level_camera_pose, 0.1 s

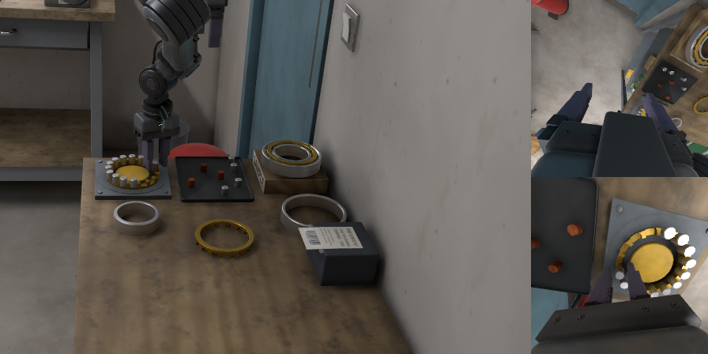R -173 833 1555, 0 100 0, -84 0 -54, 28. L -88 603 1821, 0 100 0, 43 0 -90, 94. Base. Camera 1726, 5 48 88, 99 -10 0
R457708639500600500416500446028 L478651705500600500543500410094 B500500500

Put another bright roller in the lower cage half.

R457707639500600500416500446028
